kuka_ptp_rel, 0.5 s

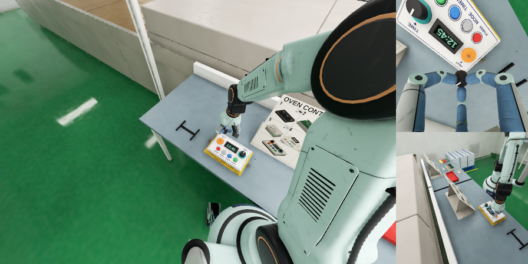R joints -15 21 118 1 33 -59, 411 126 957, 3 5 -100, 29 96 6, 19, tips 0 -19 132, 15 8 132, -16 8 132. Torso joints 300. Base. Camera 37 219 1536, 51 6 -86, 12 -99 0

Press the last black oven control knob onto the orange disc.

PTP_REL {A1 -2.43, A2 0.68, A3 5.46, A4 -0.05, A5 -6.41, A6 -6.20}
GRIP(4.8)
